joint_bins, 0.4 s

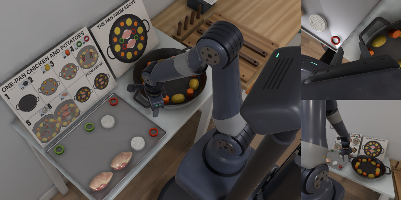R joints -5 25 113 0 41 -54, 389 26 951, 1 0 -100, 86 -52 1, 51. Torso joints 548. Base. Camera -67 578 2072, 36 -43 -83, -75 -66 1

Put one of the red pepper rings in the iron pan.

95 127 151 126 105 158 118 128 128 128 128
